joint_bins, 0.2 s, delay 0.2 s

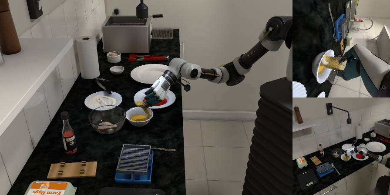R joints 7 34 110 39 -53 -67, 551 -372 105, 68 -40 -62, 51 86 0, 9, tips 15 28 125, 16 60 126, 6 44 68, -10 42 61, -22 41 55. Torso joints 428. Base. Camera 1047 695 818, -37 -78 -50, -90 44 -3

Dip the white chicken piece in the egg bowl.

125 124 123 128 134 123 0 128 129 128 128 127 128 128 128 128 128 128 127 128 128 128 128 128 128 128
